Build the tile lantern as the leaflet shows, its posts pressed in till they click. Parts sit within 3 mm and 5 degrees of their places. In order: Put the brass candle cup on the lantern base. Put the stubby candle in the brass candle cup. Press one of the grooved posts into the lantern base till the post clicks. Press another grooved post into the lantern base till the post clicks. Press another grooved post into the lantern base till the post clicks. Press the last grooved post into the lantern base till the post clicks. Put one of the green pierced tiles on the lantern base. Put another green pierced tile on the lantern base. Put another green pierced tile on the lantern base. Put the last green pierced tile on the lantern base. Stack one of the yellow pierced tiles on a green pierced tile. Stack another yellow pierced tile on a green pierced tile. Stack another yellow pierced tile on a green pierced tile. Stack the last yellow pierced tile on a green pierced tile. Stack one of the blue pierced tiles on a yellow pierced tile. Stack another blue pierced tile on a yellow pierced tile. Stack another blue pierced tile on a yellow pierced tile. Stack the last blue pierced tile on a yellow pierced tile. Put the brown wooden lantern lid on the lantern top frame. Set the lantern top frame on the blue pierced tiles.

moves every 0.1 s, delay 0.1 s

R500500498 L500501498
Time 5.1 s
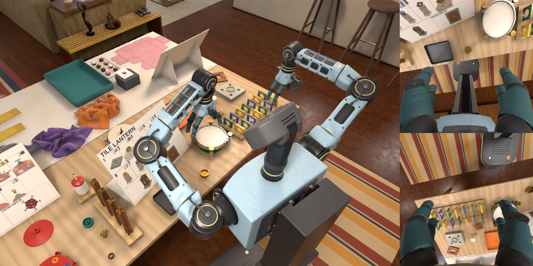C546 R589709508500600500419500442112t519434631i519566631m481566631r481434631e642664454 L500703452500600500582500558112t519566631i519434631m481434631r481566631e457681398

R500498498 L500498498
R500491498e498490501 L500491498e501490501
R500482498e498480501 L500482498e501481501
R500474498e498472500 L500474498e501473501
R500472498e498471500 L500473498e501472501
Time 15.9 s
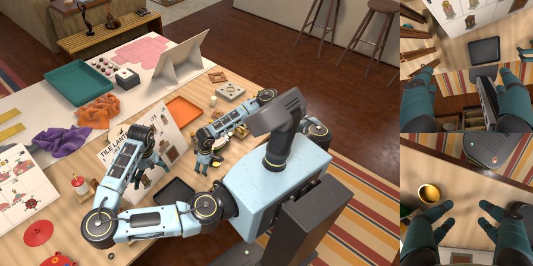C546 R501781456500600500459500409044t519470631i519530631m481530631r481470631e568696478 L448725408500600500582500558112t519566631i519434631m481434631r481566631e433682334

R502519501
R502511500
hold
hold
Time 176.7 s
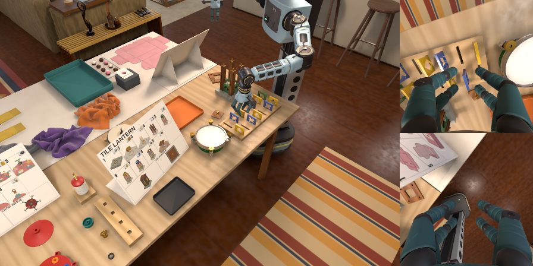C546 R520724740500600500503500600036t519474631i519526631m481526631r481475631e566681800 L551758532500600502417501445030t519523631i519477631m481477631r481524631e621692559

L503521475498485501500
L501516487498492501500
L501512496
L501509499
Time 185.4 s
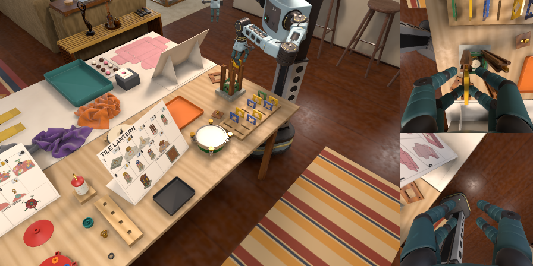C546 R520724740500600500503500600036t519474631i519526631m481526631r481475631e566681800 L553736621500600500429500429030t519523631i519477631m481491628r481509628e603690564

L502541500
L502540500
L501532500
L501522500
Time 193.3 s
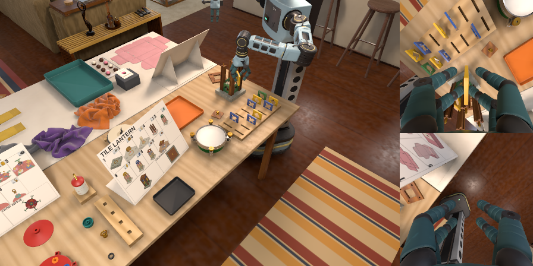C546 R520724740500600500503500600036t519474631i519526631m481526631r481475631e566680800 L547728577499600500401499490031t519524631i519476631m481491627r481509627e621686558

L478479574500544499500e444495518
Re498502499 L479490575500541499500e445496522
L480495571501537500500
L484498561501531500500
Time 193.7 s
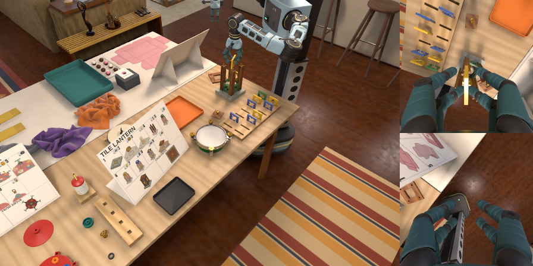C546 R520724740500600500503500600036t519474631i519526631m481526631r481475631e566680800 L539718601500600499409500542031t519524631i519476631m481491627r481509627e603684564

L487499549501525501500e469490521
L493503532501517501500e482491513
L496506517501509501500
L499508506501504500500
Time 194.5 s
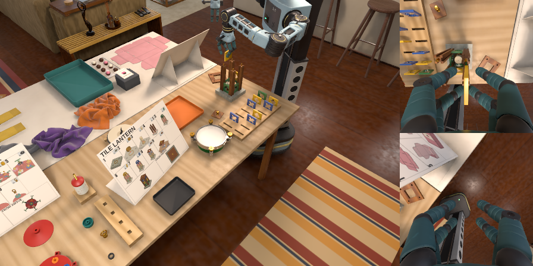C546 R520724740500600500503500600036t519474631i519526631m481526631r481475631e566681800 L533721621500600500430500572031t519524631i519476631m481491627r481509627e589682572

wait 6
L501500499
hold
hold
L502504499
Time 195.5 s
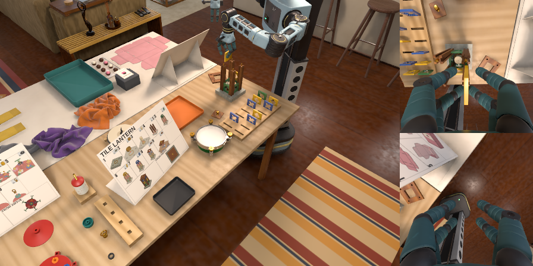C546 R520724740500600500503500600036t519474631i519526631m481526631r481475631e566681800 L533722621500600500430500572031t519524631i519476631m481491627r481509627e590682571

L503509498500499500500
L503513498
L503514498
L502512499
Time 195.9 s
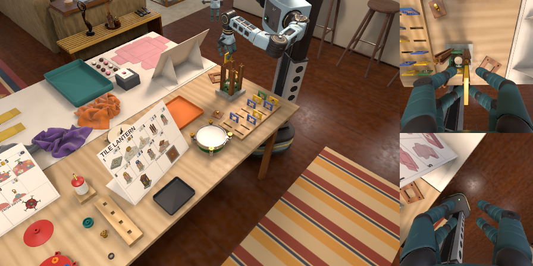C546 R520724740500600500503500600036t519474631i519526631m481526631r481475631e566681800 L533725621500600500430500571031t519524631i519476631m481491627r481509627e590683571

L501510500
hold
hold
hold
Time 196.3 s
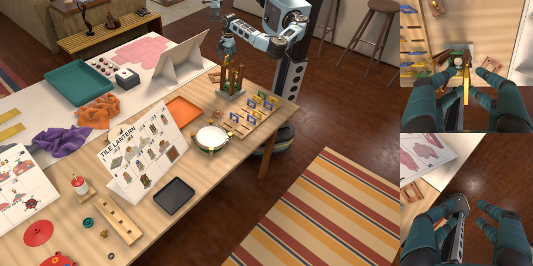C546 R520724740500600500503500600036t519474631i519526631m481526631r481475631e566681800 L533728621500600500429500571031t519524631i519476631m481491627r481509627e591685571

hold
L502507499
L501515499
L501525500
L501532500
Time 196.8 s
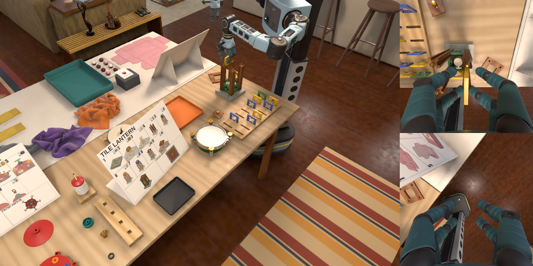C546 R520724740500600500503500600036t519474631i519526631m481526631r481475631e566681800 L533731620500600500429500571031t519524631i519476631m481491627r481509627e591686571

L501538500
L501541500
L501541500
L501539500
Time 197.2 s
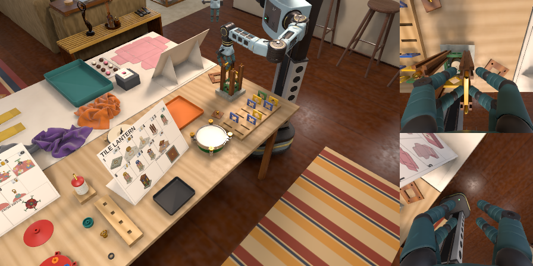C546 R520724740500600500503500600036t519474631i519526631m481526631r481475631e566681800 L533743621500600500429500571031t519524631i519476631m481491627r481509627e591690571

L501532499
L501522499
L502512499
hold
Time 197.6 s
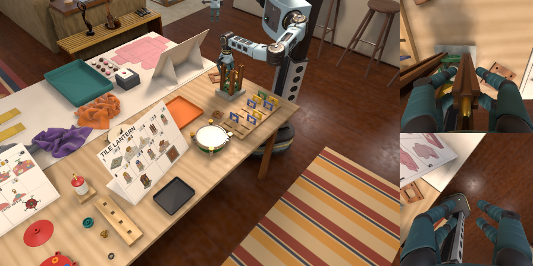C546 R520724740500600500503500600036t519474631i519526631m481526631r481475631e566681800 L533755621500600500430500571031t519524631i519476631m481491627r481509627e591695571

hold
L501499500
hold
Lm500512494r500488494
Lm500504498r500496498
Lt500501500i500499500m500499500r500501500
Lm500498500r500502500
L501498500i500501500
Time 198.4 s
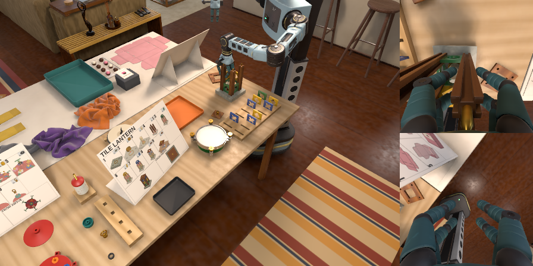C546 R520724740500600500503500600036t519474631i519526631m481526631r481475631e566681800 L533756621500600500429500571031t519524631i519476631m481490627r481510627e592696571

L501489500
L501477500
L501457499
L502443498500499500500m500494502r500506502
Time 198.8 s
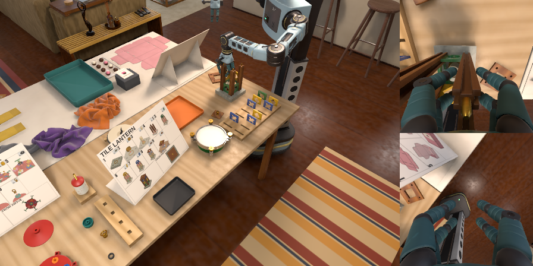C546 R520724740500600500503500600036t519474631i519526631m481526631r481475631e566681800 L533753621500600500429500571032t519524631i519477631m481488627r481512627e592695571

L508437489500495500500t500499500m500491503r500509503
L516443477500488500500m500491503r500510503e518476486
L527462458500478500500m500493502
L536481442500470499500r500505501
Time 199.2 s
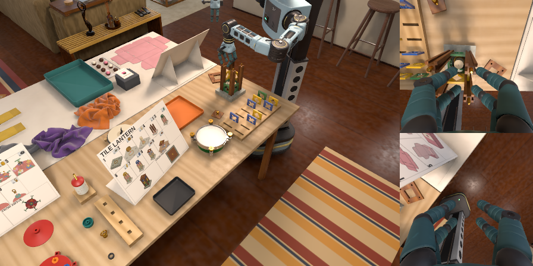C546 R519724740500600499503501600036t519474631i519526631m481526631r481475631e566681800 L535734618499600500426499567031t519524631i519477631m481482630r481518630e594687568

L542494432501465499500m500497501
L544501429501462499500
L544509431500461499500
L544518434500460499500
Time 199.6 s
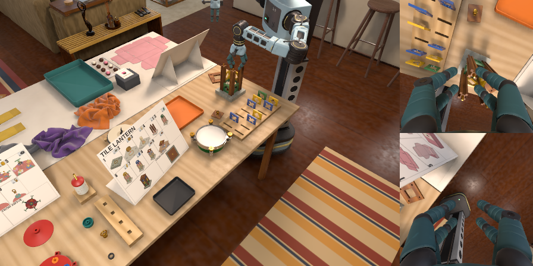C546 R520724740500600499503501600036t519474631i519526631m481526631r481475631e566681800 L548729597499600501406498534030t519524631i519477631m481477631r481523631e615685559

L541532439499460499500
L539543444500460499500
L537551447499460499500
L537553449499460499500
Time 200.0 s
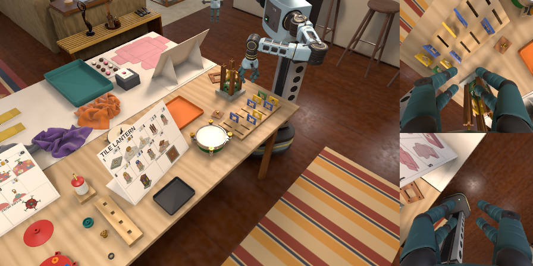C546 R520724740500600499503501600036t519474631i519526631m481526631r481475631e566681800 L562738575499600501401499487030t519524631i519477631m481477631r481523631e638685558

L535551453499462499500
L532547457499465500500
L527540464499471500500
L522533471499477500500
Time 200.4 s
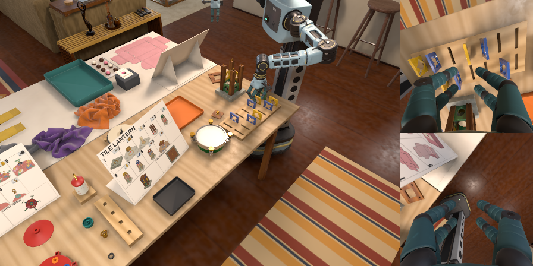C546 R520724740500600500503500600036t519474631i519526631m481526631r481475631e565681800 L574756559500600501417500444030t519523631i519477631m481477631r481523631e649684560

L514525482500486500500
L507518491500493500500
L503512498
L501509500
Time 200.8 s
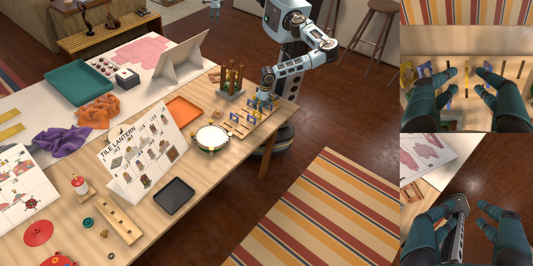C546 R520724740500600500503500600036t519474631i519526631m481526631r481475631e565681800 L580767551500600501431501428030t519523631i519477631m481477631r481523631e651684561

L501506501
L501504501
hold
hold
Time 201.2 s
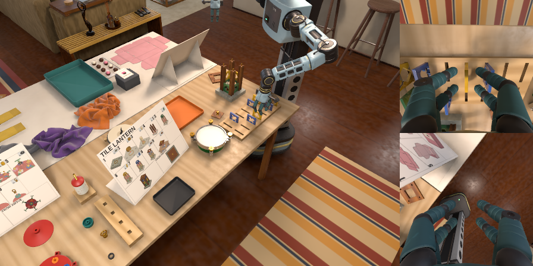C546 R520724740500600500503500600036t519474631i519526631m481526631r481475631e565681800 L580769551500600501431500428030t519523631i519477631m481477631r481523631e650684560

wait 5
L500500501
hold
hold
hold
L501508501499499500500
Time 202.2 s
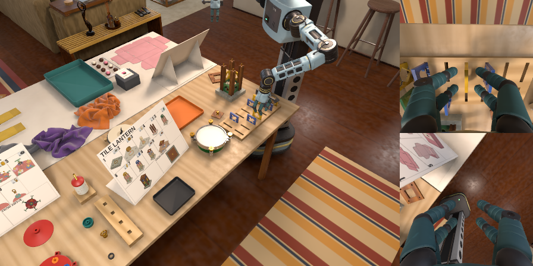C546 R520724740500600500503500600036t519474631i519526631m481526631r481475631e565681800 L580770551500600501431500428030t519523631i519477631m481477631r481523631e650684560

L500516501499498500500
L500520501
L500518501
L501512500
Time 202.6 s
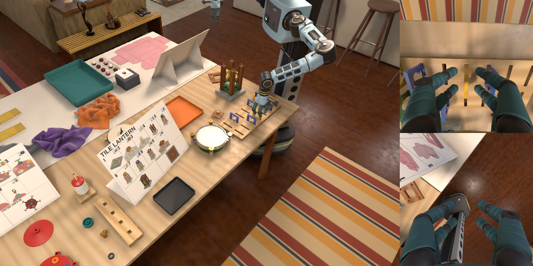C546 R520724740500600500503500600036t519474631i519526631m481526631r481475631e565681800 L580775551500600500432500426030t519523631i519477631m481477631r481523631e648685560

hold
hold
hold
Lm500508500r500492500
Lm500517495r500484496
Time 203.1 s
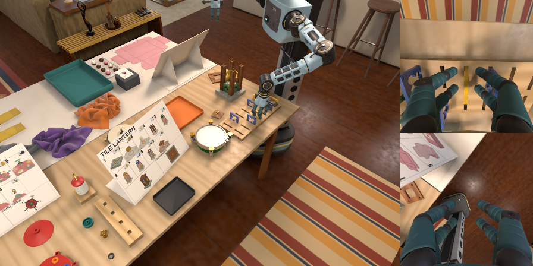C546 R520724740500600500503500600036t519474631i519526631m481526631r481475631e565681800 L580777551500600500432500426030t519523631i519477631m481477631r481523631e647686560

Lm500518494r500482494
Lm500517493r500483493
Lm500517491r500483491
hold
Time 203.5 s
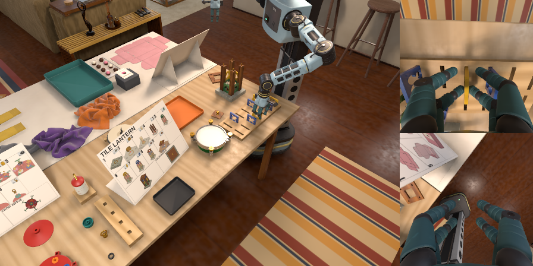C546 R520724740500600500503500600036t519474631i519526631m481526631r481475631e565681800 L580777551500600500432500426030t519523631i519477631m481490628r481510628e647686560

Lr500484491
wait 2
L501495501
L501490501
L501486501
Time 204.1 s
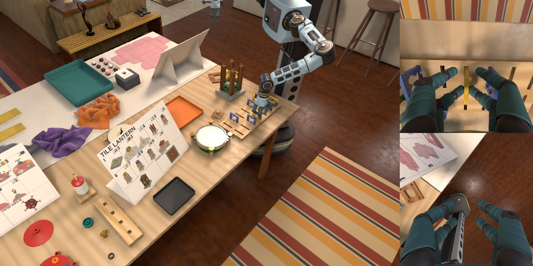C546 R520724740500600500503500600036t519474631i519526631m481526631r481475631e565681800 L580777551500600500432500426030t519523631i519477631m481491628r481510627e647686560

L501483501
L500474500
L499464502e511496503
L494450510e510497502
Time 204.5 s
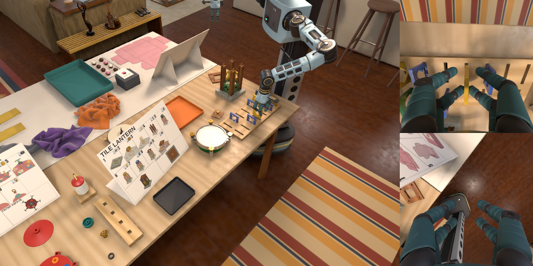C546 R520724740500600500503500600036t519474631i519526631m481526631r481475631e565681800 L580770551500600500432500426030t519523631i519477631m481491628r481510627e649684560

L487442521e504498500
L478439533501501500500e492500497
L472443543
L468445549501502500500
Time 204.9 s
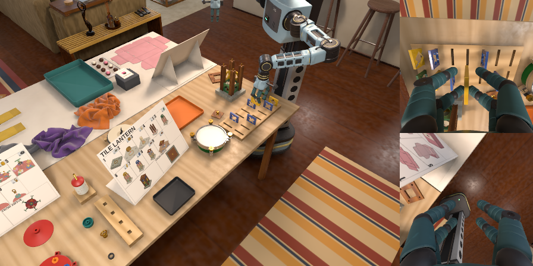C546 R520724740500600500503500600036t519474631i519526631m481526631r481475631e565681800 L575750558499600500432499427030t519523631i519477631m481491628r481509627e651683561

L466447551
L466447551500502500500
L466448552
Re500501500 L464452554e438496500
